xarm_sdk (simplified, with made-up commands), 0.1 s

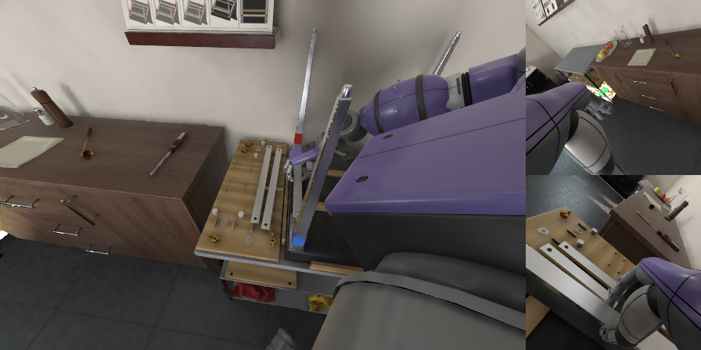R 329 -454 99, 4 -5 -100, 83 56 0, 20, tips 15 29 124, 24 64 125, 6 64 125, -10 43 56. L 435 407 580, 0 0 -100, -100 0 0, 96, tips 15 12 123, 21 -106 124, 4 -106 125, -13 -107 122. Base. Head -50 45. Camera 153 -62 522, 45 -54 -71, -77 -64 0
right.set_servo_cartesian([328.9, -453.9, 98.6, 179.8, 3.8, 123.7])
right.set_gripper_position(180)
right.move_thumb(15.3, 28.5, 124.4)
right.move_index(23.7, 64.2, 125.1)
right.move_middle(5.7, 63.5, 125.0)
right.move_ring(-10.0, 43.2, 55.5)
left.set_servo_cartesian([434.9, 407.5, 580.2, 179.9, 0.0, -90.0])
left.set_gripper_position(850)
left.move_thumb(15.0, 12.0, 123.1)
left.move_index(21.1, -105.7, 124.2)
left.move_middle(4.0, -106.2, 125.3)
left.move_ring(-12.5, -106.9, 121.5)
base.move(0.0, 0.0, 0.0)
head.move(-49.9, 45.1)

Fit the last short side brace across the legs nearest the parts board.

right.set_servo_cartesian([328.9, -453.9, 93.3, 179.8, 3.8, 123.7])
right.set_gripper_position(51)
right.move_thumb(15.8, 52.7, 116.3)
right.move_index(21.7, 53.8, 122.1)
right.move_middle(5.3, 50.2, 118.8)
right.move_ring(-10.0, 43.2, 55.4)
left.set_servo_cartesian([434.9, 407.6, 580.2, 179.9, 0.0, -90.0])
base.move(-0.1, 0.0, 0.0)
